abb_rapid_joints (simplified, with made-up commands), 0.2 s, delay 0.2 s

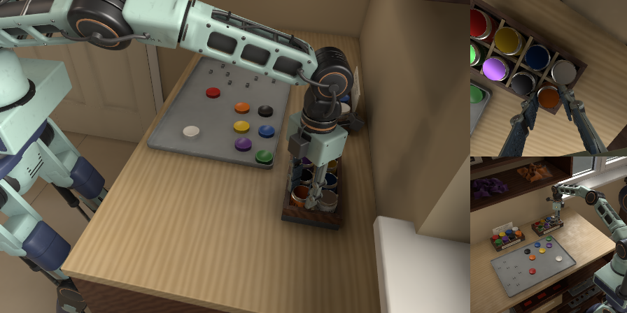R joints 17 70 31 44 -31 71 -35, 713 -78 71, 1 -1 -100, 65 -76 1, 42. Torso joints 401. Base. Camera 613 -589 637, -7 72 -69, 99 12 3
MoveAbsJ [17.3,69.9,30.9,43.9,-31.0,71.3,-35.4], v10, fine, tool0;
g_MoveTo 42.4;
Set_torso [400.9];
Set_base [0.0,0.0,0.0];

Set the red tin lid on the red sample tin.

MoveAbsJ [17.2,70.1,30.9,43.5,-30.9,71.5,-35.4], v10, fine, tool0;
g_MoveTo 55.6;
Set_base [0.1,0.0,0.0];
